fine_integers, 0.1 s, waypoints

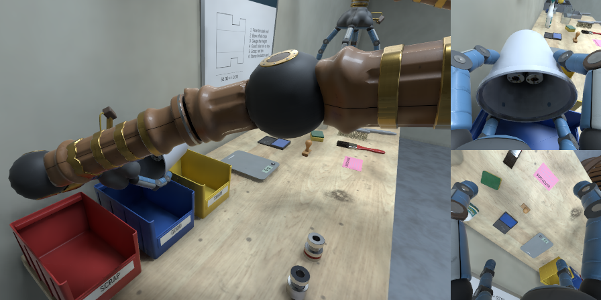R 605 -634 440, 0 0 -100, 0 100 0, 195, tips 0 -110 179, 109 0 179, 0 109 179, -109 0 179. L 920 136 197, 21 -93 -29, -59 -36 72, 126, tips 0 73 179, 71 1 179, 0 -73 179, -74 2 179. Camera 420 502 498, 51 -75 -43, -82 -57 3
60532,-63418,43970,4,-31391,-30,19540,0,-10956,17894,10936,2,17900,0,10937,17900,-10937,2,17900,91968,13568,19660,18604,-4739,6410,12582,0,7260,17901,7110,70,17933,19,-7282,17920,-7373,190,17905

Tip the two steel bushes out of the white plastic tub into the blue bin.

60474,-63347,43988,6,-31406,-14,19540,0,-10955,17894,10935,2,17900,0,10935,17900,-10935,2,17900,91875,14839,19352,16689,-4212,7197,11020,100,4826,17499,3418,1479,17031,-169,-5375,17821,-4977,288,17703
